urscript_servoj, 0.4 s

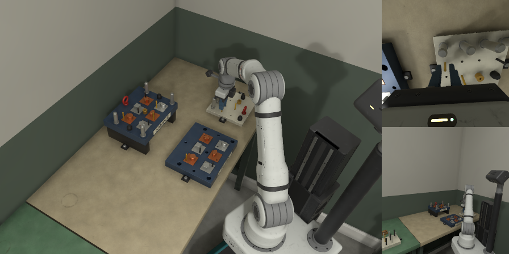R joints 116 32 91 0 57 -48, -188 -517 58, 0 0 -100, -92 -38 0, 18. Torso joints 422. Base. Camera 651 253 1142, -44 -51 -74, -79 61 4
servoj([2.0165, 0.5554, 1.5935, -0.0009, 0.9932, -0.8404])
rq_move(214)
set_torso([0.422])
set_base([0.000, 0.000, 0.0000])

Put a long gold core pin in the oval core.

servoj([2.0155, 0.5590, 1.5980, -0.0012, 0.9838, -0.8392])
set_base([0.000, 0.000, 0.0003])
